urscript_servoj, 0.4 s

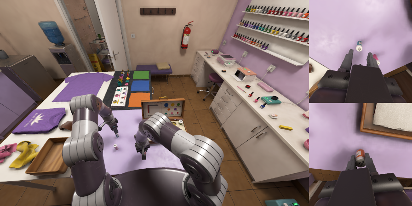R joints -44 26 59 74 0 20 25, 321 60 862, 0 1 -100, 33 -95 0, 29. L joints 13 46 17 88 0 29 -64, 480 291 913, -1 0 -100, -78 -63 0, 44. Torso joints 785. Base. Camera 24 -3 1663, 70 -5 -71, -6 -100 0
servoj([-0.7619, 0.4559, 1.0371, 1.2984, 0.0020, 0.3409, 0.4281]) # right
rq_move(176) # right
servoj([0.2349, 0.8016, 0.3001, 1.5431, -0.0073, 0.5006, -1.1206]) # left
rq_move(136) # left
set_torso([0.785])
set_base([0.000, 0.000, 0.0000])

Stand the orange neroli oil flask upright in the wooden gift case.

servoj([-0.6869, 0.2946, 1.0052, 1.4081, 0.0068, 0.4218, 0.4073]) # right
rq_move(188) # right
set_base([0.000, 0.000, -0.0002])
